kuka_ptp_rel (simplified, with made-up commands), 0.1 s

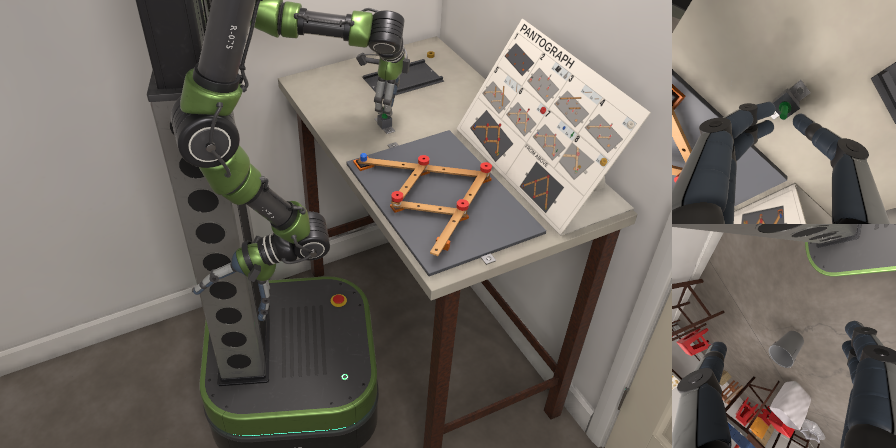R joints -14 -29 63 11 -105 14, -82 -238 718, -52 -11 -85, 85 -6 -52, 126, tips 0 -75 146, 12 74 147, -12 74 147. L joints -11 -25 108 -36 -79 -99, 300 235 860, -8 -5 -100, 41 91 -8, 20, tips 0 19 145, 12 -18 147, -12 -18 147. Torso joints 779. Base. Camera 127 -1245 1869, 1 73 -69, 100 -6 -4

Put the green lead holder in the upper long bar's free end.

L: PTP_REL {A1 0.05, A2 0.05, A3 -0.22, A4 -0.02, A5 0.16, A6 0.06}
L: GRIP(20.0)
